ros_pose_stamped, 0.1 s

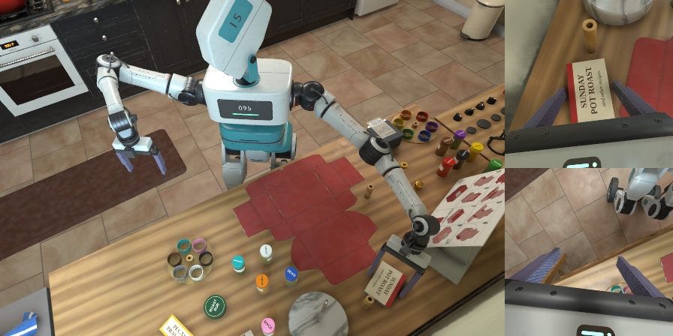R 347 -371 199, 0 0 -100, 0 100 0, 128. L 619 539 19, 42 -27 -87, -53 -85 1, 106. Base. Camera 1021 214 1166, -59 -14 -80, -14 99 -7
right_pose: {position: {x: 0.3475, y: -0.3708, z: 0.1992}, orientation: {x: 0.000, y: 1.000, z: 0.000, w: 0.000}}
right_gripper: {position: 0.1280}
left_pose: {position: {x: 0.6187, y: 0.5389, z: 0.0188}, orientation: {x: 0.930, y: -0.264, z: 0.246, w: 0.073}}
left_gripper: {position: 0.1062}
base: {forward: 0.0000, left: 0.0000, turn_left: 0.000}

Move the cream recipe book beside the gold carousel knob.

left_pose: {position: {x: 0.6187, y: 0.5390, z: 0.0190}, orientation: {x: 0.930, y: -0.263, z: 0.246, w: 0.072}}
left_gripper: {position: 0.0870}
